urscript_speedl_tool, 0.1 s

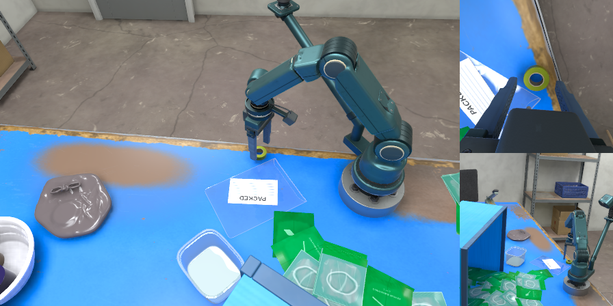R 29 725 584, 0 100 0, 57 0 82, 58. Camera 760, -6 79 62, 100 7 0

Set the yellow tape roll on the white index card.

speedl(in_tool([0.007, -0.002, 0.047, 0.00, 0.00, 0.00]), a=5)
rq_move(70)
